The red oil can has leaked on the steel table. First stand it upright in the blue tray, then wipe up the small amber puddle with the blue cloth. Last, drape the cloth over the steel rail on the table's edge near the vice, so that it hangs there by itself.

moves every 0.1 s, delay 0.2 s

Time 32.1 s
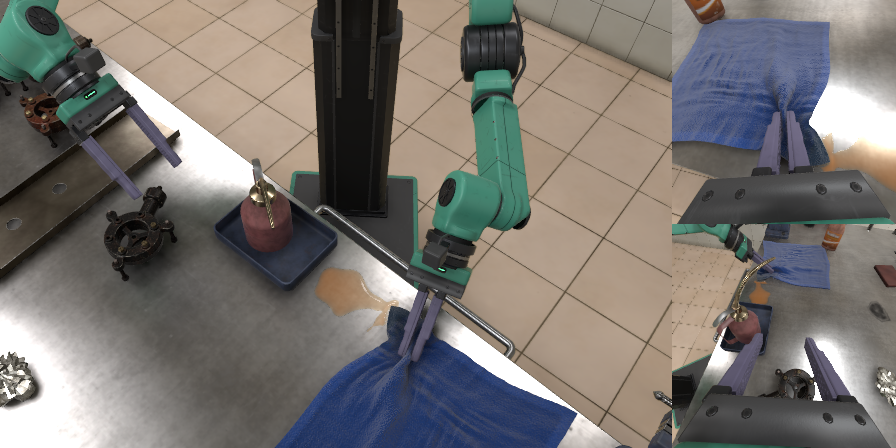C554 R435658382559567454439500421062e395620482 L521700335468567433410500544007e558654445

L468496509502508499500
L466495510502508500500
L467495511501508500500
L468496515500508500500e496498497
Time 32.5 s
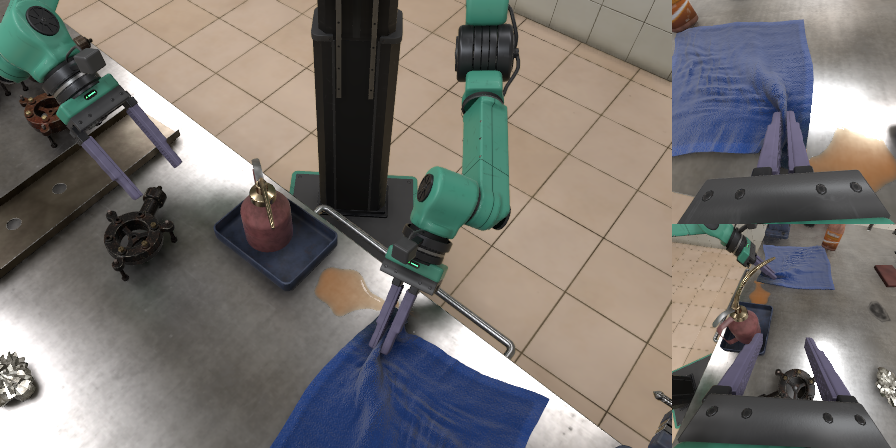C554 R435658382559567454439500421062e395620482 L509700338462569438415500552007e556654445

L470498519500508500495
L473501521500508500500
L474503523501508501500
L476504525501508501500
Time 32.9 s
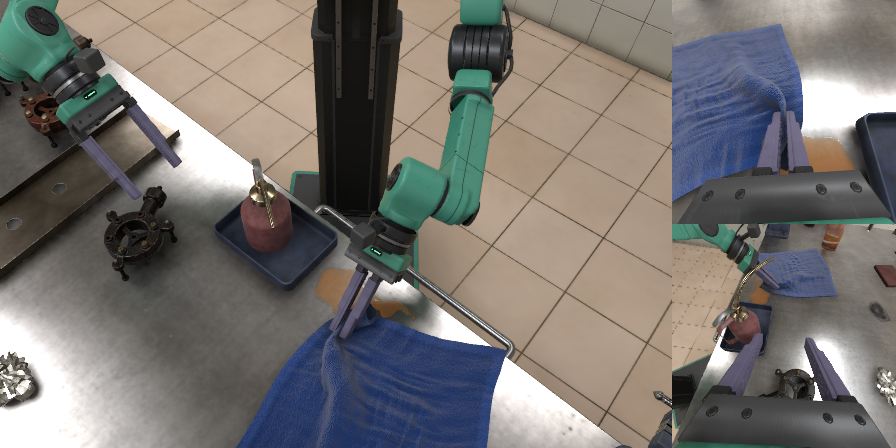C554 R435658382559567454439500421062e395620482 L495699345456570443421500562007e553654444

L478504526500508500500
L487504526500506500500
L497504526501504500500
L506504523501503500500
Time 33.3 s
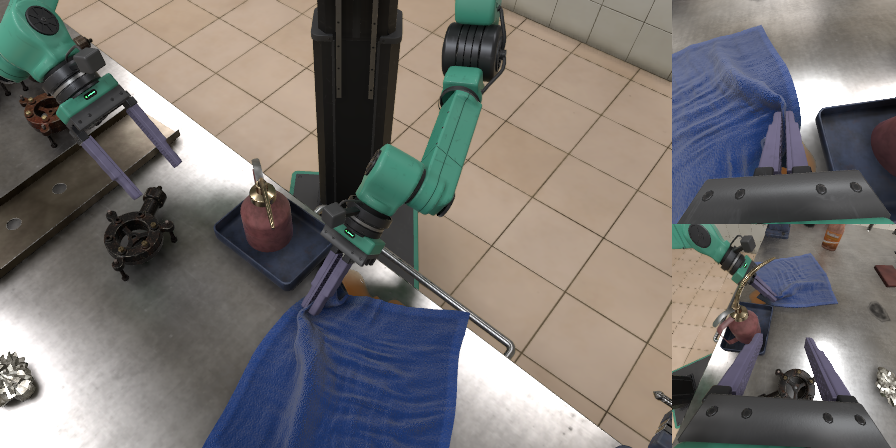C554 R435658382559567454439500421062e395620482 L485700355450569448429500570004e552656448

L512504520e510508516
L516504518e510507517
L517504518
L517504518
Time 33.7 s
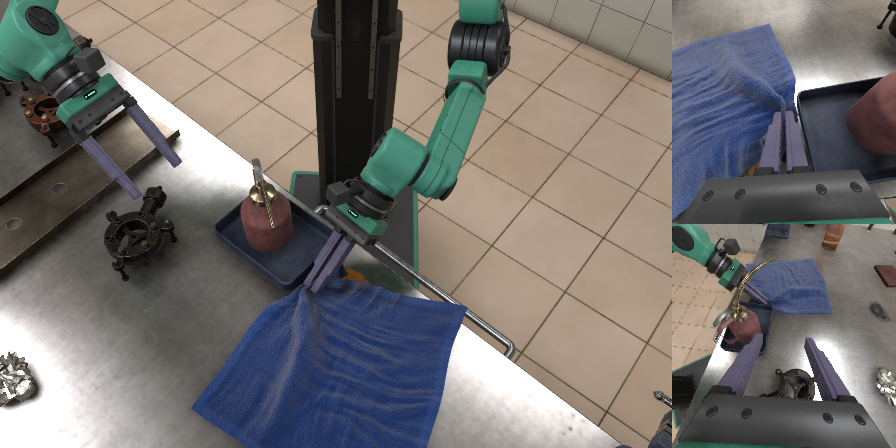C554 R435658382559567454439500421062e395620482 L487700364448569449431500572004e556660455

L517504518
L517503518
L517503518
L517503517
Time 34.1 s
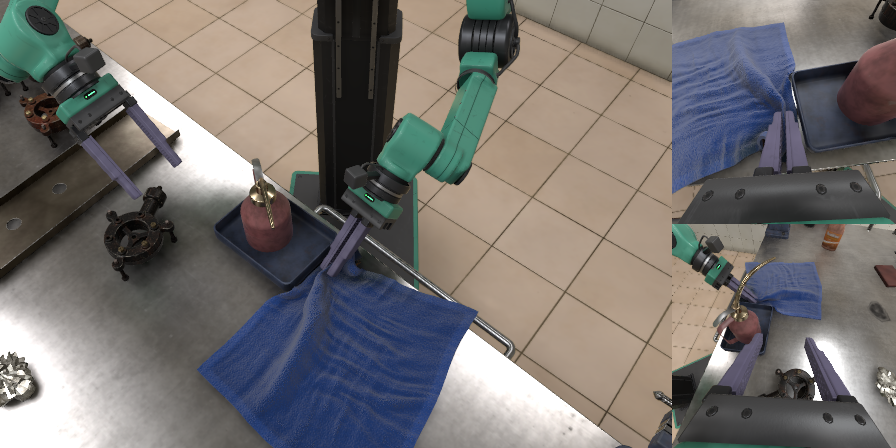C554 R435658382559567454439500421062e395620482 L493700371448569449431500572004e562662463

L517503517
L518501517
L519499516
L519498516
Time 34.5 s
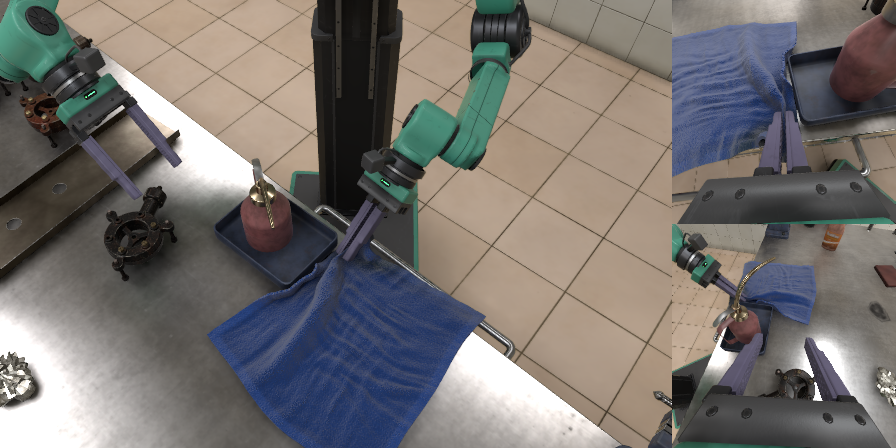C554 R435658382559567454439500421062e395620482 L500700378448569450431500572004e568662469

L518496515
L517495513
L514496511
L508497507
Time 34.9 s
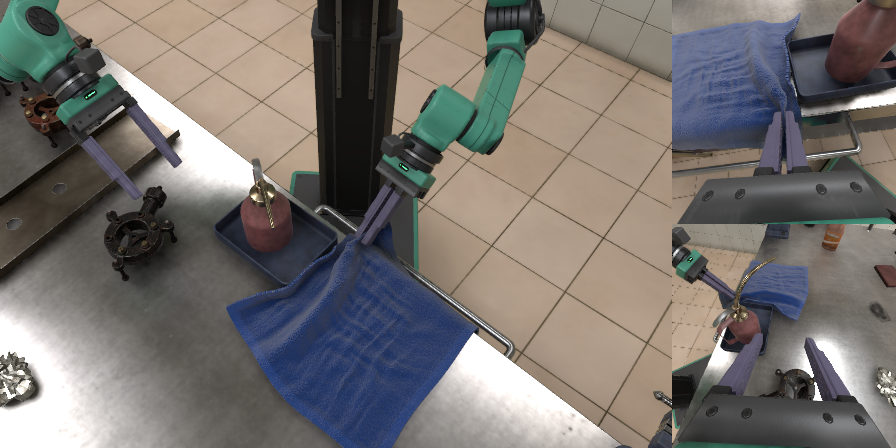C554 R435658382559567454439500421062e395620482 L507699385448570450431500572004e574661476

hold
hold
L501500500
Le497502501
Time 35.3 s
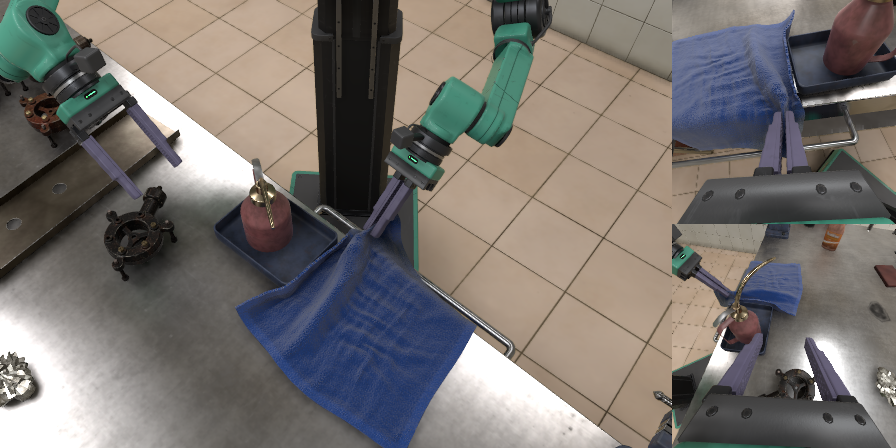C554 R435658382559567454439500421062e395620482 L510698387448570450431500572004e578660479

hold
hold
L506498506
L512497511
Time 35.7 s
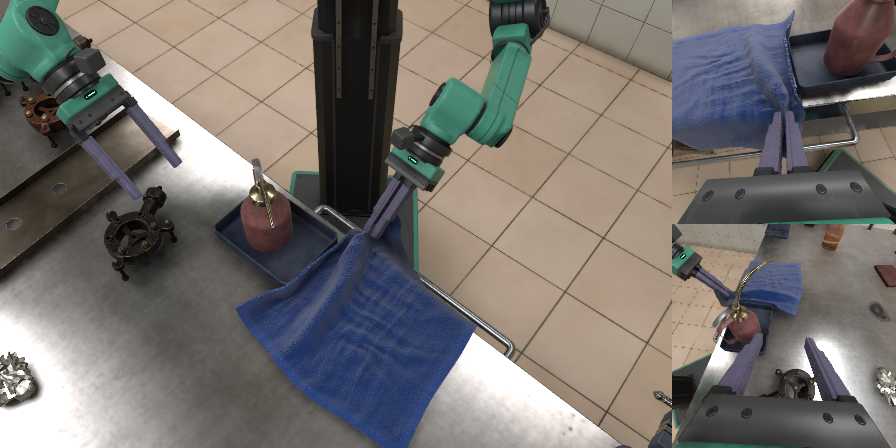C554 R435658382559567454439500421062e395620482 L510698387448570450431500572004e577661479

L516496515501501500500
L518495516
L519493516500501500500
L520491515
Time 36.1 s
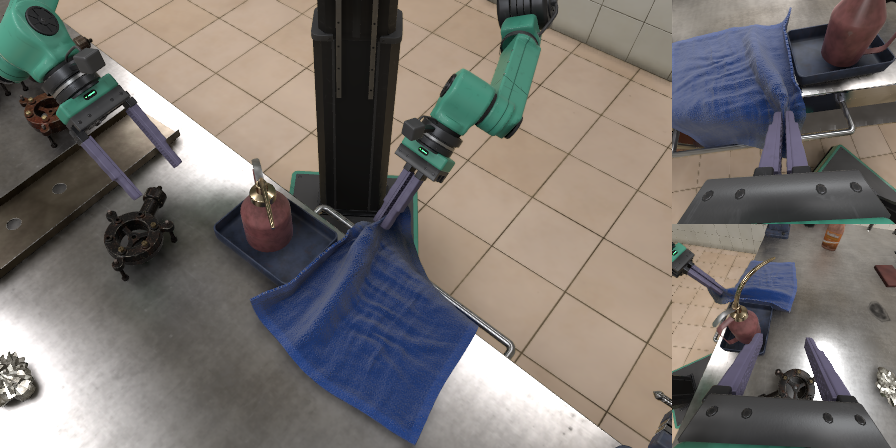C554 R435658382559567454439500421062e395620482 L515697391448570451431499572004e581659483

L522485515500501500500
L524479515
L525475514499501501500
L524472513498501502500e514482518
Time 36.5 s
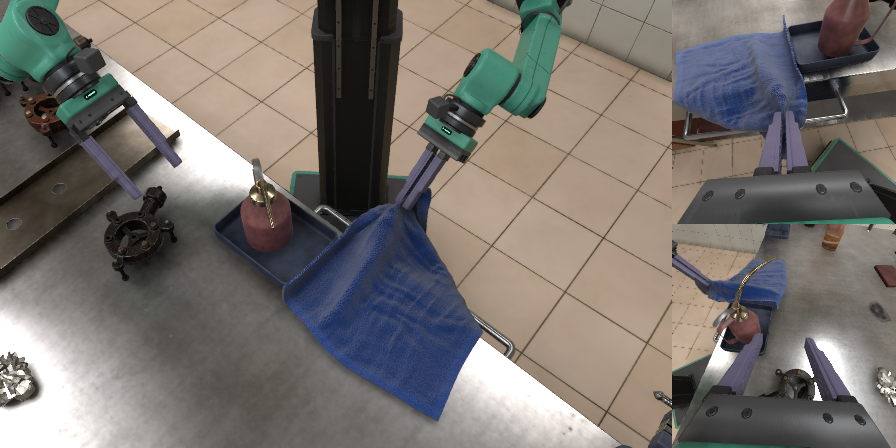C554 R435658382559567454439500421062e395620482 L524691398448570451431500573004e589654490

L523469511498501502500e511484516
L522468508
L519466502498501501500
L517464497498501502500
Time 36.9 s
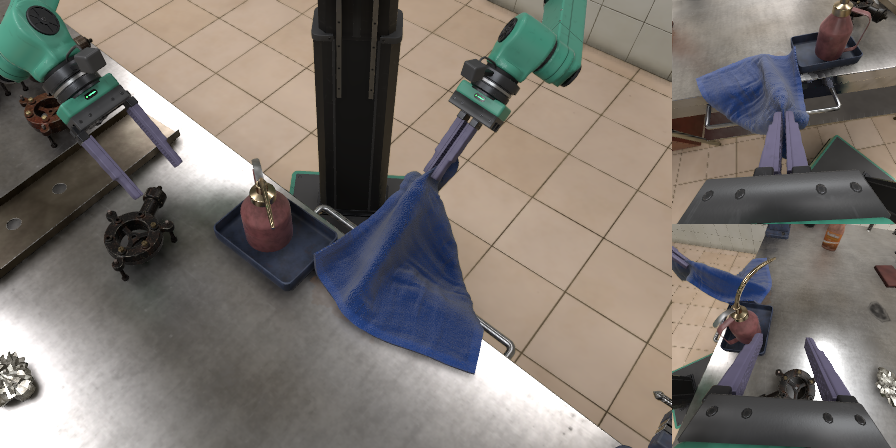C554 R435658382559567454439500421062e395620481 L535679403446568450432500573004e596646498

L514463493498500502500
L511464490498500502500
L504469485498501502500
L495476479
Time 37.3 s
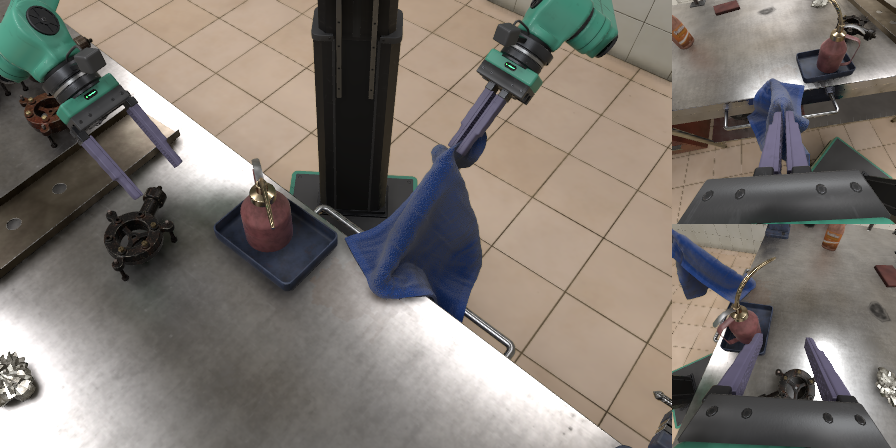C554 R435658382559567454439500421062e395621481 L541663401444565449432500574004e599642498

L484489474499500501500
L476501471
L473506471499500501500e496504461
L473508472499500501500
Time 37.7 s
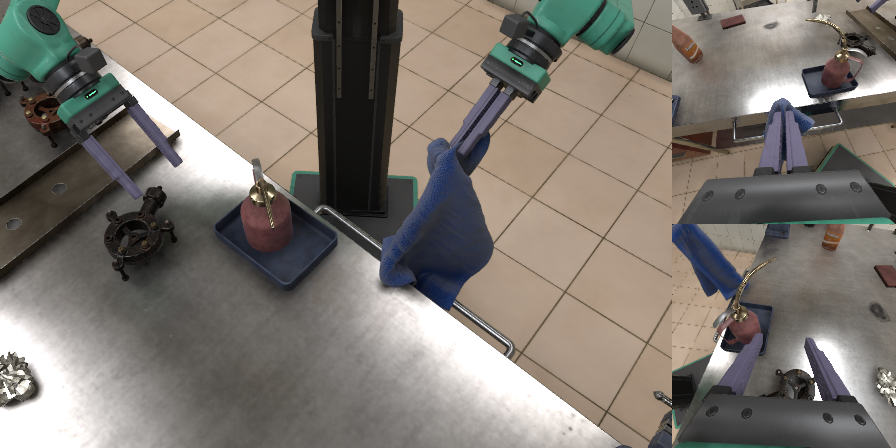C554 R435658382559567454439500421062e395620481 L537656391443564448433500574004e604640484

L474513474
L477519478
L484527486500500499500
L492534494
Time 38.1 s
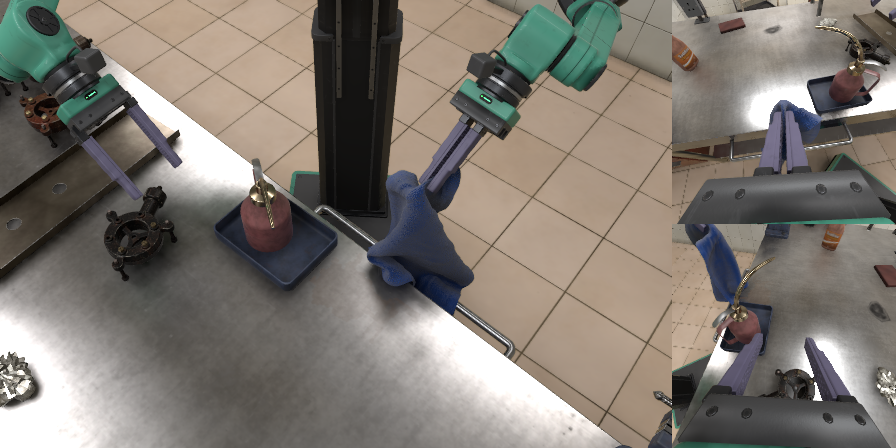C554 R435658382559567454439500421062e395620482 L526661378443563448433500574004e601643468

L498537500501501499500
L501538503502501498500
L502538504
L501537503501500498500
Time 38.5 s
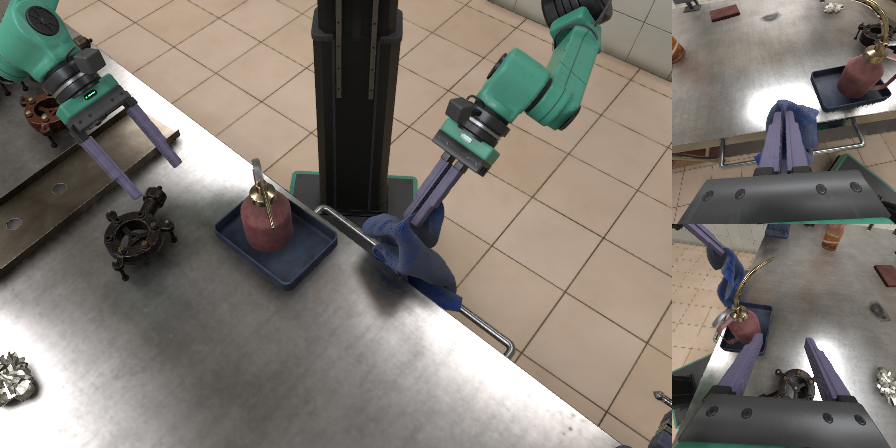C554 R435658382559567454439500421062e395620482 L523676375444565449433500574004e595647466

L501537503502501498500
L502535503501501498500
L502529502501500498500e491508503
L502521502
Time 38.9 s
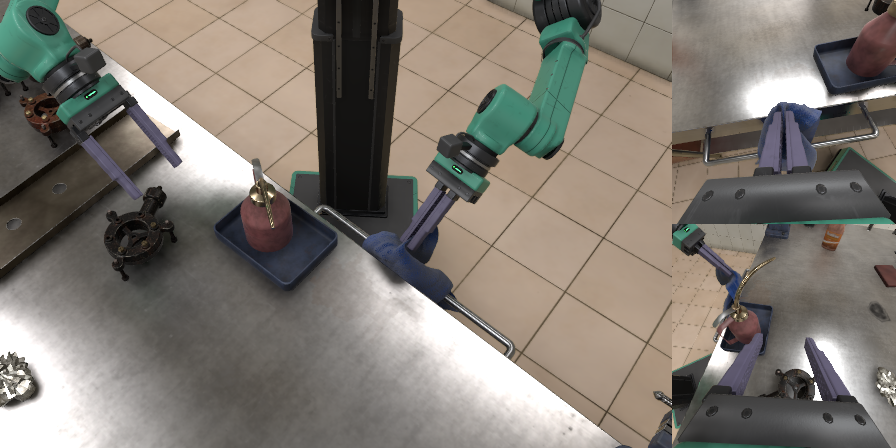C554 R435658382559567454439500421062e395620482 L523693376445568452433499575004e593650468

L501511502
hold
L501499501500501500500
hold
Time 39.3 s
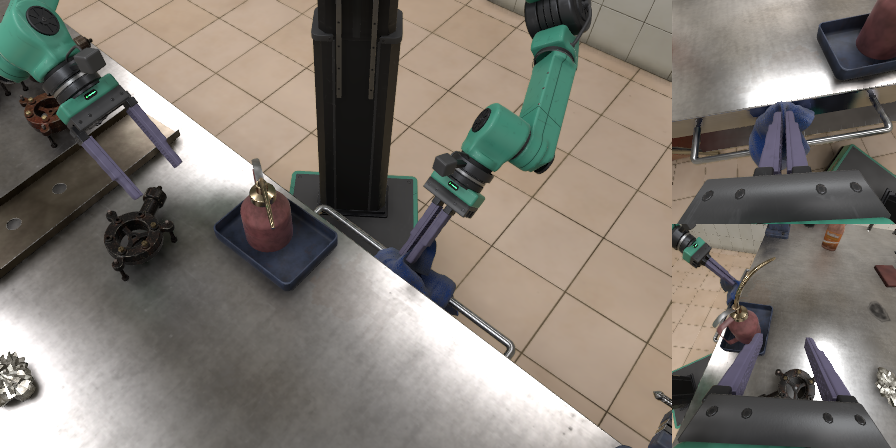C554 R435658382559567454439500421062e395620482 L524701377446569452433500574004e590652469

hold
L500499501
hold
hold
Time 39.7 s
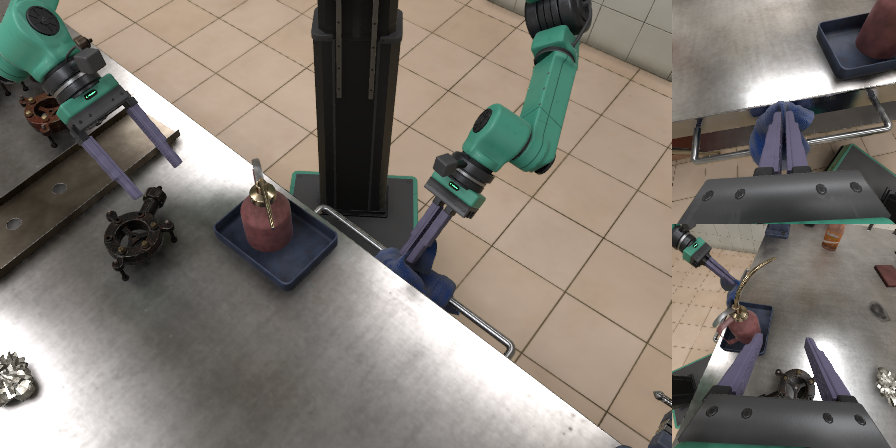C554 R435658382559567454439500421062e395620482 L524701377446569452434500575004e590652469

hold
hold
hold
hold
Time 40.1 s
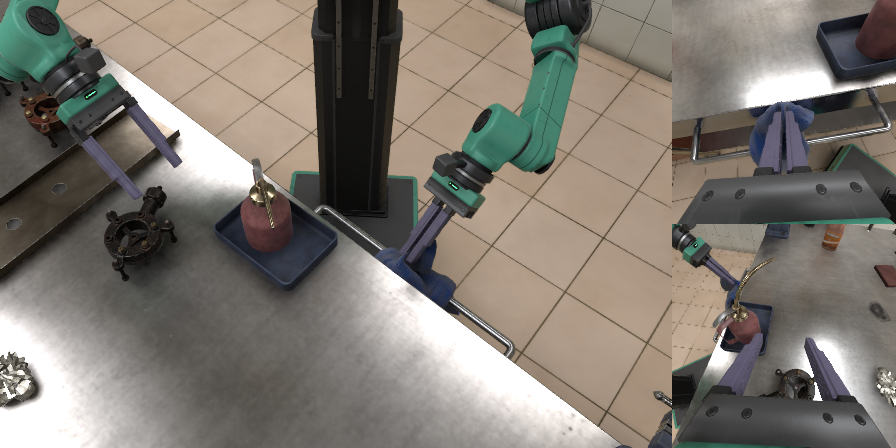C554 R435658382559567454439500421062e395620482 L524701377446569452434500575004e590652469

hold
hold
hold
hold
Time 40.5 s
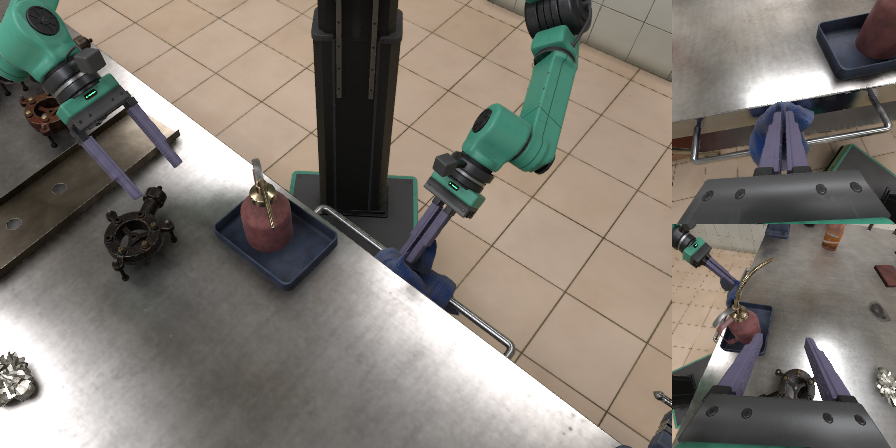C554 R435658382559567454439500421062e395620482 L524701377446569452434500575004e590652469

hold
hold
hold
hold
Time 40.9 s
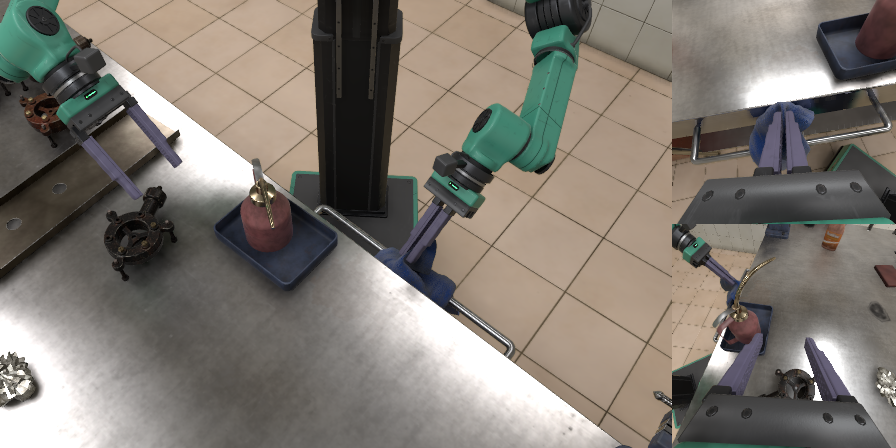C554 R435658382559567454439500421062e395620482 L524701377446569452434500575004e590652469

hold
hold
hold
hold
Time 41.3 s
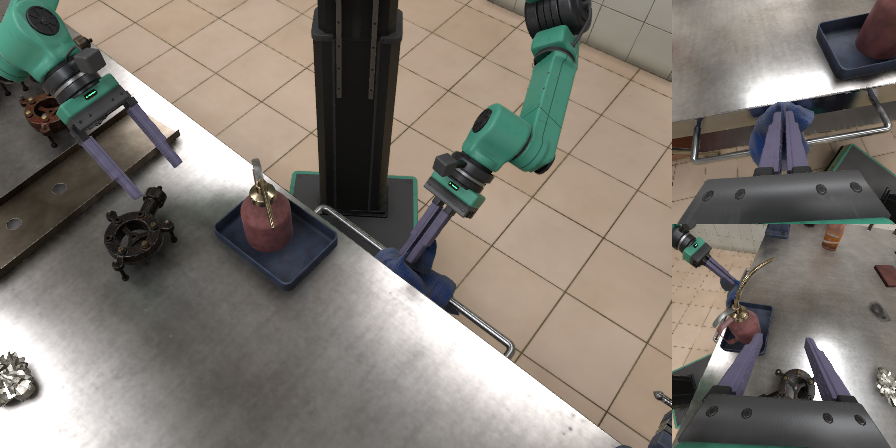C554 R435658382559567454439500421062e395620482 L524701377446569452434500575004e590652469

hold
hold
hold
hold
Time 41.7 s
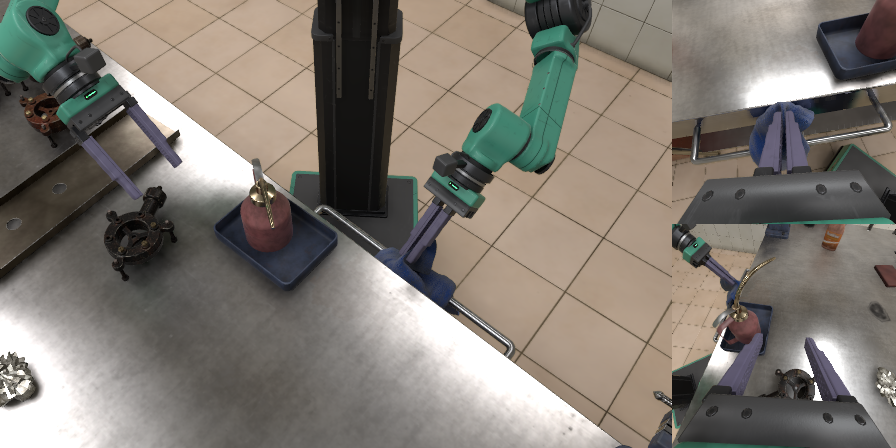C554 R435658382559567454439500421062e395620482 L524701377446569452434500575004e590652469

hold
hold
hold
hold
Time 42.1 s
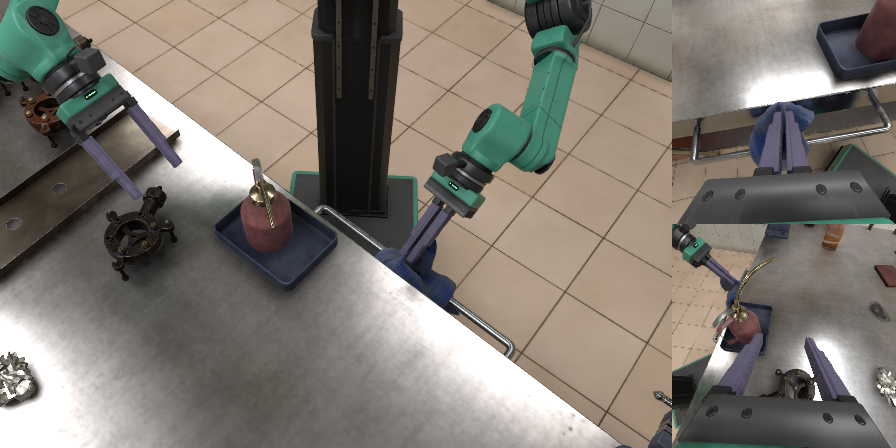C554 R435658382559567454439500421062e395620482 L524701377446569452434500575004e590652469

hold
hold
L506500507
L511501513
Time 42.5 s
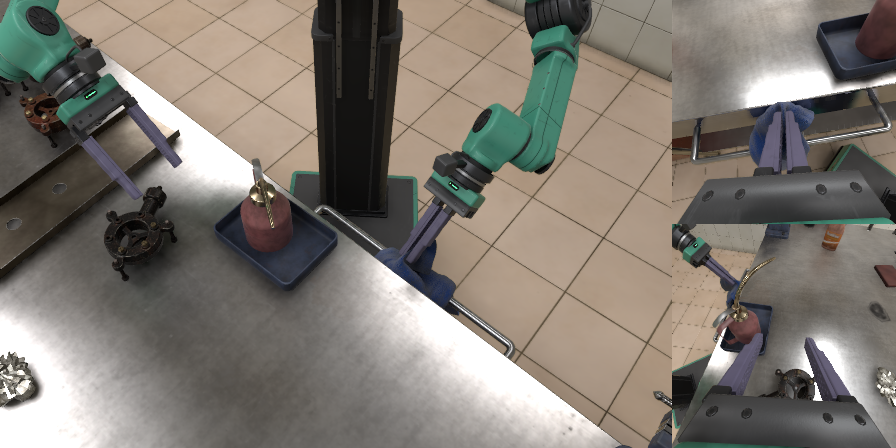C554 R435658382559567454439500421062e395620482 L524701377446569452434500575004e590652469

L517502520499500501500
L522503525
L525504527499500501500
L524505527
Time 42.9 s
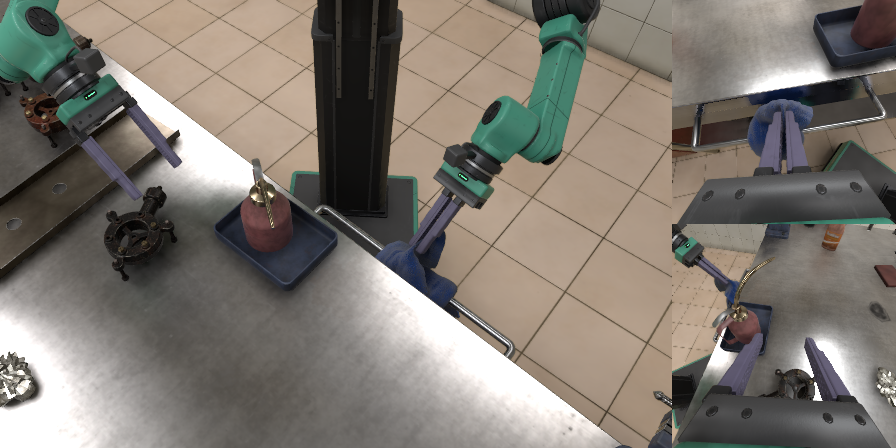C554 R435658382559567454439500421062e395620482 L531702384446569451433500574004e596649477

L523508526499500501500
L522512525e503493527
L522517523499500501500
L520520522
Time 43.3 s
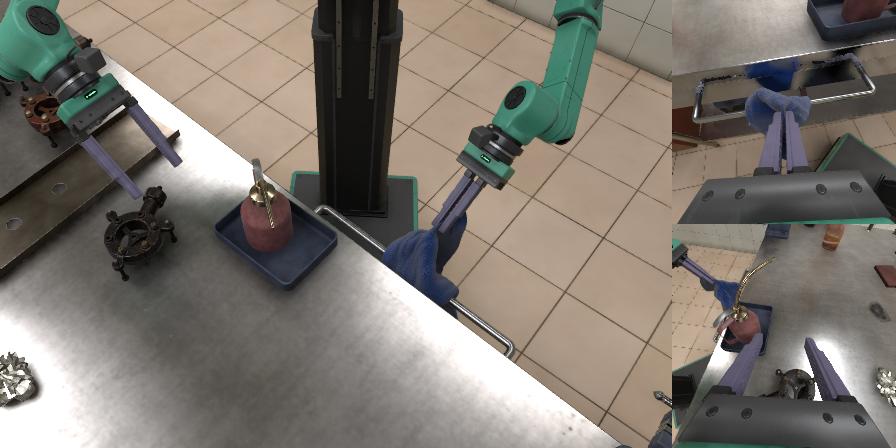C554 R435658382559567454439500421062e395620481 L541705396445567451433500574004e601643489

L516524518499500501500
L512529514498500501500
L506532507498500501500
L500534501498500502500
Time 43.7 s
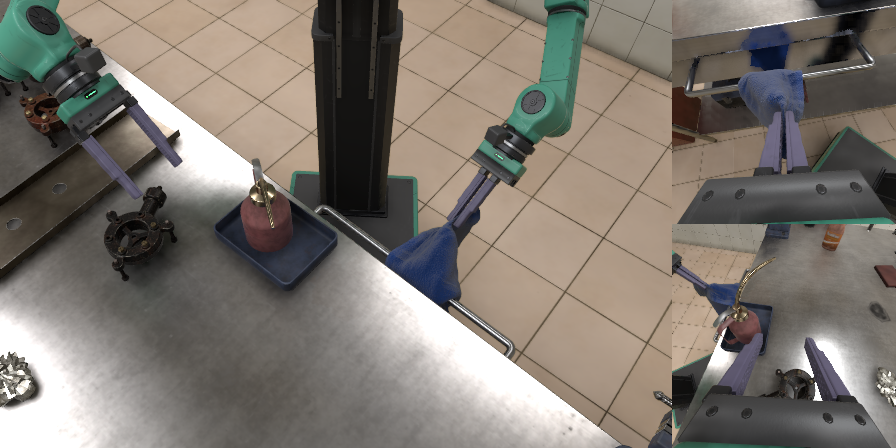C554 R435658382559567454439500421062e395620481 L548714403444566449433500574004e597645496

L495534495498499502500
L492532491498499501500
L488529488498499501500
L486526486498500502500
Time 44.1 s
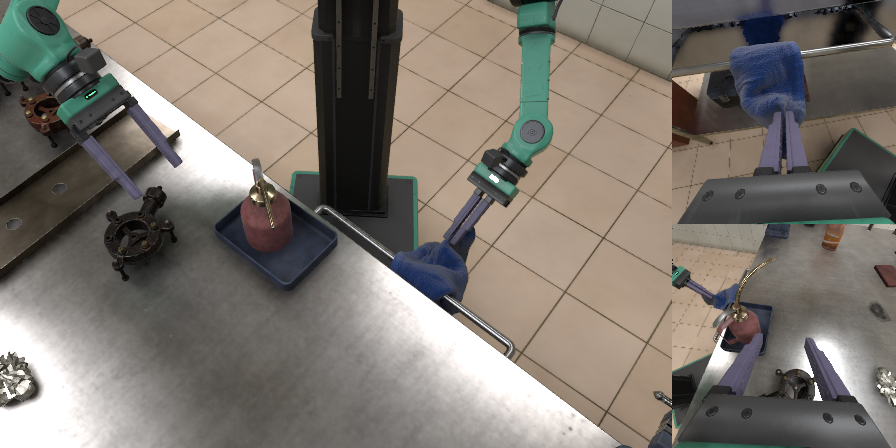C554 R435658382559567454439500421062e395620481 L547731401442562446432500573004e583656495

L487520488498500501500
L491514491
L496507496500500500500
L500501499
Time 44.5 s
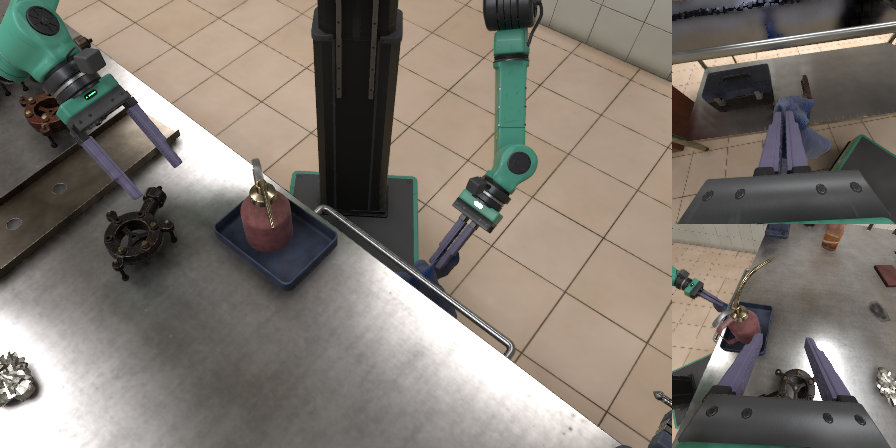C554 R435658382559567454439500421062e395620481 L541740396441559445432500573004e575661488

hold
hold
hold
hold
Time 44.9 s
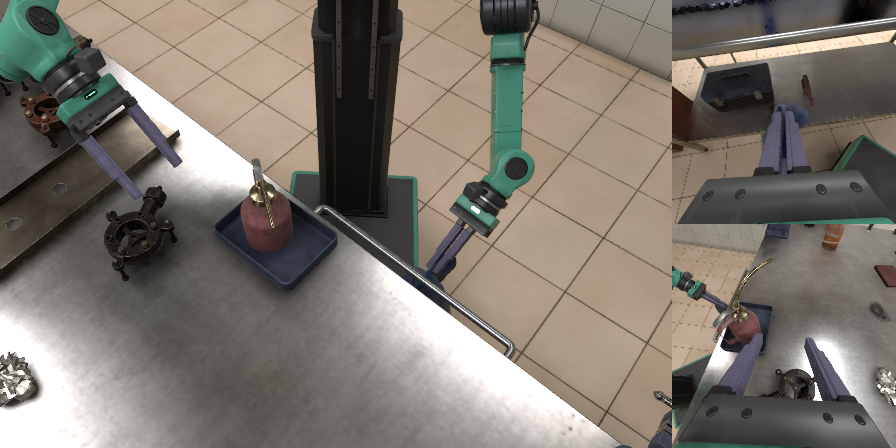C554 R435658382559567454439500421062e395620482 L541741395441559445432500573004e573662486

hold
hold
hold
hold
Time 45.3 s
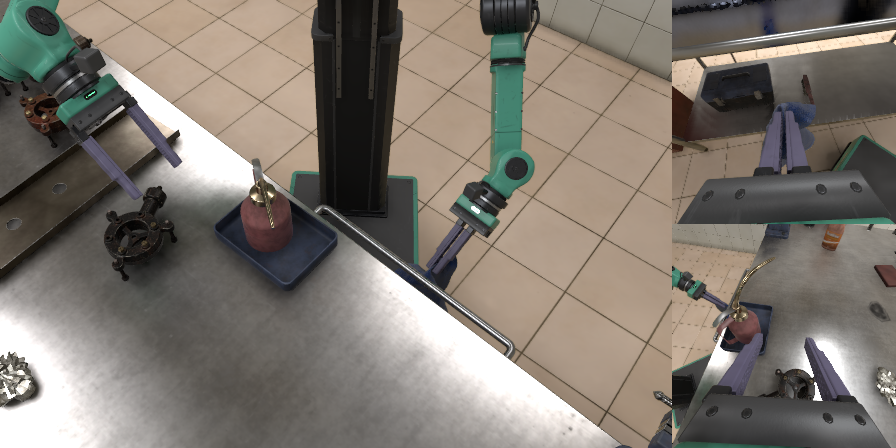C554 R435658382559567454439500421062e395620482 L541741395441559445432500573004e574662486

hold
hold
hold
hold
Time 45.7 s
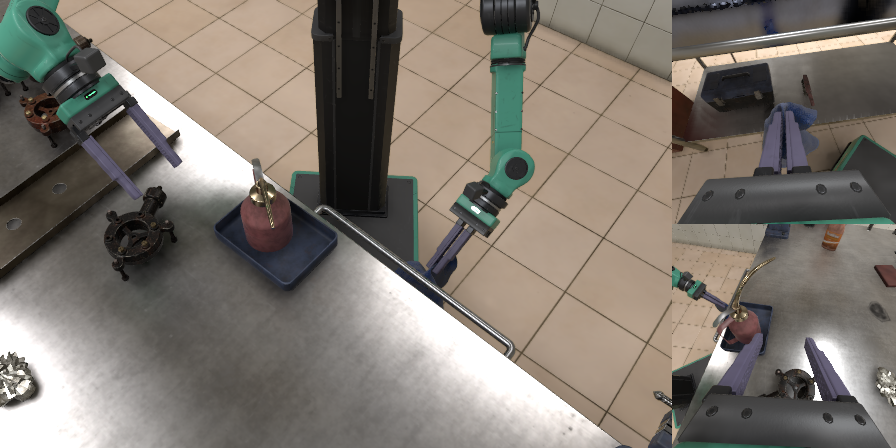C554 R435658382559567454439500421062e395620482 L541741395441559445432500573004e574662486

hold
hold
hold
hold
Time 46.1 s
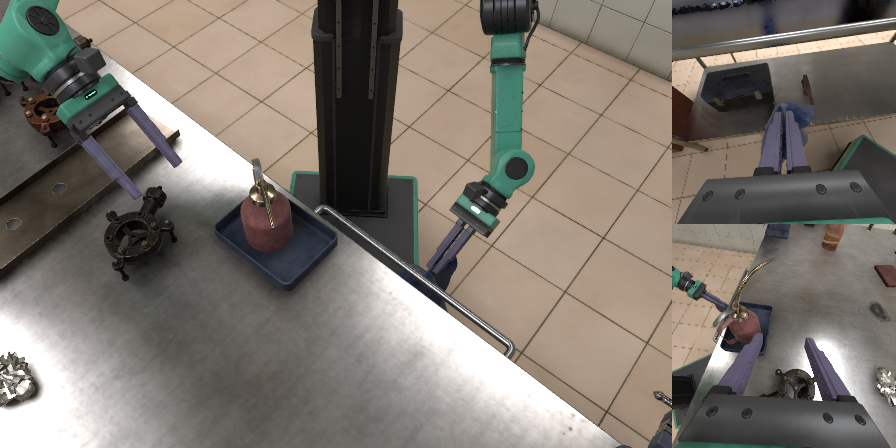C554 R435658382559567454439500421062e395620482 L541741395441559445432500573004e574662486

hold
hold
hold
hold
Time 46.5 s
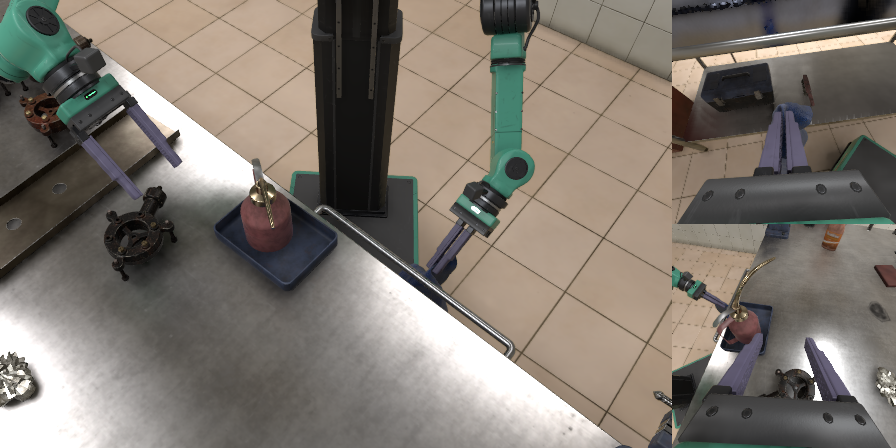C554 R435658382559567454439500421062e395620482 L541741395441559445432500573004e574662486

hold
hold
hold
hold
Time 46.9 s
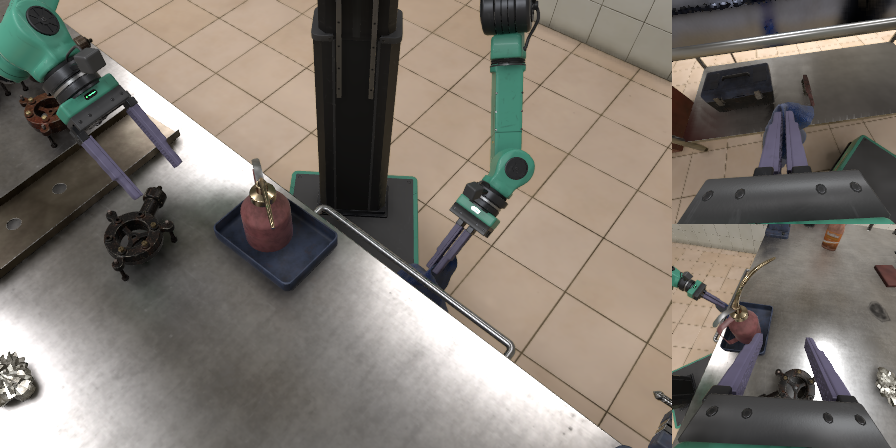C554 R435658382559567454439500421062e395620482 L541741395441559445432500573004e574662486

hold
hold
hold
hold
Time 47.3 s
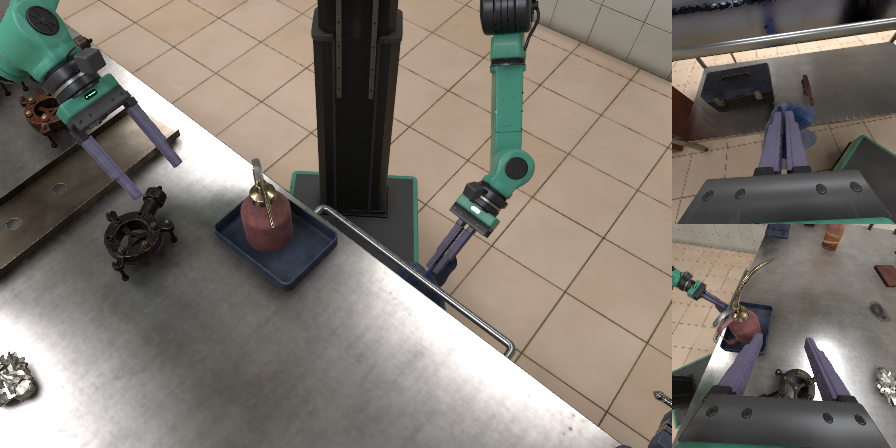C554 R435658382559567454439500421062e395620482 L541741395441559445432500573004e574662486

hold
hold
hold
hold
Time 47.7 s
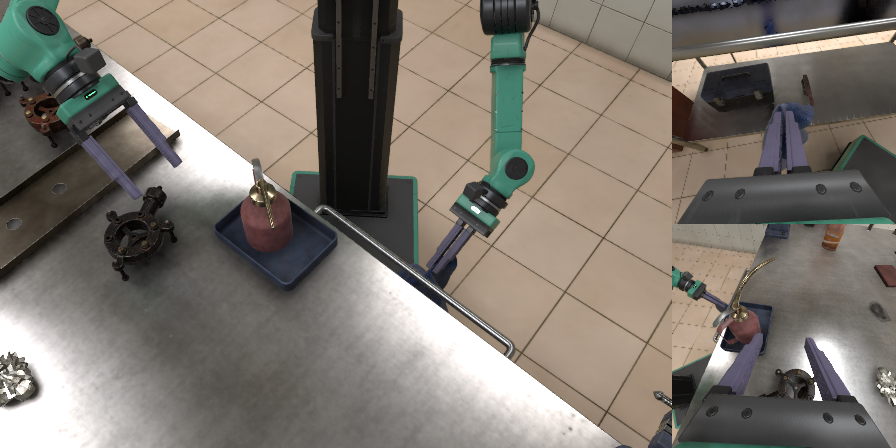C554 R435658382559567454439500421062e395620482 L541741395441559445432500573004e574662486

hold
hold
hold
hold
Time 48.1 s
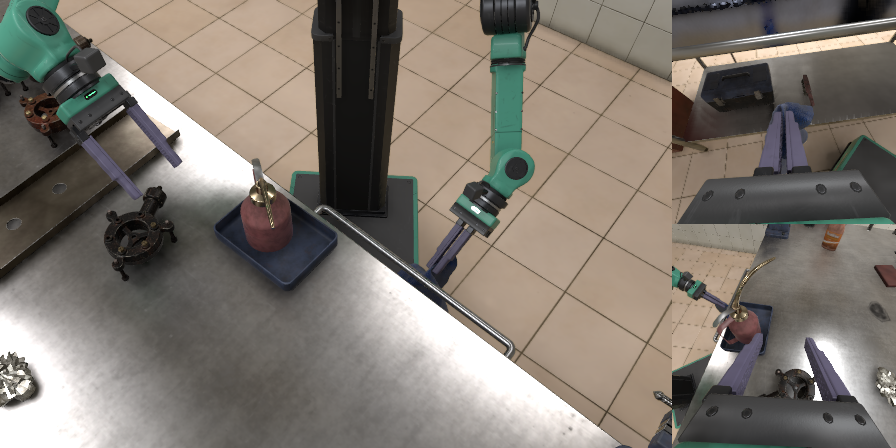C554 R435658382559567454439500421062e395620482 L541741395441559445432500573004e574662486

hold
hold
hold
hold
